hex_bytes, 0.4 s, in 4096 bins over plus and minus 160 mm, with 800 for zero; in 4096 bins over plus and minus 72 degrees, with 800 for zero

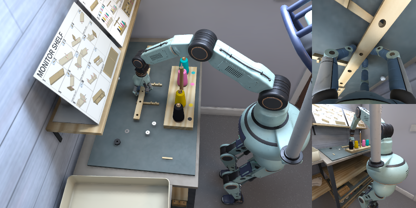R -173 1157 992, -13 99 2, -98 -13 14, 33, tips 0 -29 147, 17 14 145, -18 14 144. Base. Camera 2053, -6 79 61, 100 8 0

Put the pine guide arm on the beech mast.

8008067D0800800800E4E8008008008187F980C7E67FA80F800800800
